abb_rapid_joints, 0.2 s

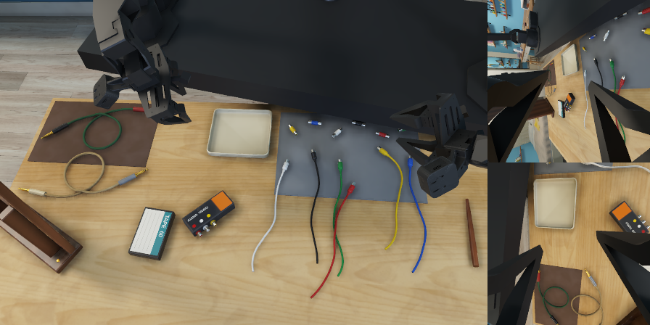R joints 34 19 87 19 81 91, 376 -180 213, -25 22 -94, 86 49 -12, 66. L joints 13 12 114 60 82 -39, 340 226 223, -37 -79 -49, 24 43 -87, 49. Camera 835 154 824, -50 -24 -83, -31 95 -8
T_ROB_R: MoveAbsJ [33.7,18.7,86.8,19.1,80.5,91.2], vmax, fine, tool0;
T_ROB_R: g_MoveTo 66.0;
T_ROB_L: MoveAbsJ [13.3,12.3,113.9,59.5,81.5,-39.0], vmax, fine, tool0;
T_ROB_L: g_MoveTo 49.4;

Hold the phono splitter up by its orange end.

T_ROB_R: MoveAbsJ [41.6,26.0,78.7,3.0,80.0,95.9], vmax, fine, tool0;
T_ROB_L: MoveAbsJ [16.3,15.1,109.0,52.6,81.0,-54.3], vmax, fine, tool0;
T_ROB_L: g_MoveTo 49.2;
